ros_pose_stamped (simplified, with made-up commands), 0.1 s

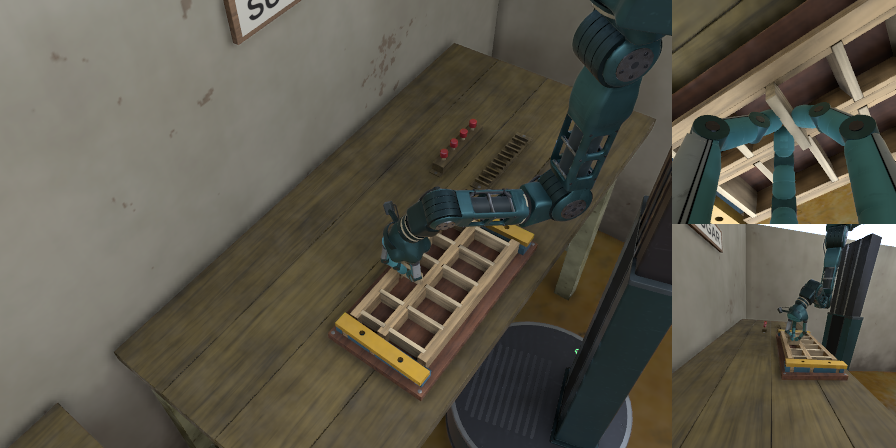R 363 168 90, -2 -9 -100, -97 -22 4, 8, tips 0 -11 150, 14 8 152, -9 5 150. Base. Camera 102 968 1260, 30 -57 -77, -92 -39 -7
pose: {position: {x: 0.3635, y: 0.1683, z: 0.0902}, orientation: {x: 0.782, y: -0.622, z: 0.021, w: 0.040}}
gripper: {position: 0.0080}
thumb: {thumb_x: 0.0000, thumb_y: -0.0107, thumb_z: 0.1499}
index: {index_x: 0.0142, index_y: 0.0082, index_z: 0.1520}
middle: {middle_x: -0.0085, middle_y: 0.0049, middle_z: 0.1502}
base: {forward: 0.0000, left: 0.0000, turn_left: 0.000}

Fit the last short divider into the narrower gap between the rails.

pose: {position: {x: 0.3641, y: 0.1678, z: 0.0899}, orientation: {x: 0.782, y: -0.622, z: 0.021, w: 0.040}}
gripper: {position: 0.0000}
thumb: {thumb_x: 0.0000, thumb_y: -0.0081, thumb_z: 0.1488}
index: {index_x: 0.0036, index_y: 0.0021, index_z: 0.1468}
middle: {middle_x: -0.0020, middle_y: 0.0012, middle_z: 0.1464}
base: {forward: -0.0001, left: 0.0000, turn_left: 0.000}
